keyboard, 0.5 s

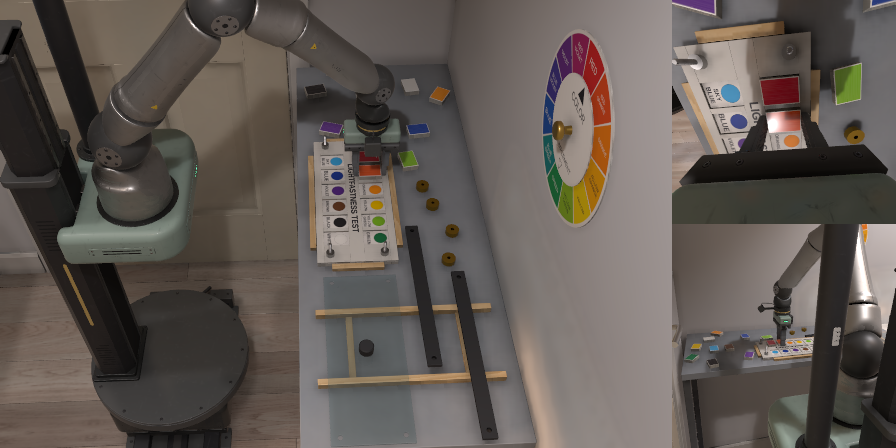R 71 1077 1091, 0 100 0, 100 0 4, 47. Base. Camera 1103, 0 75 66, 100 0 0

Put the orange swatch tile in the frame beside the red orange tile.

> r5 z11
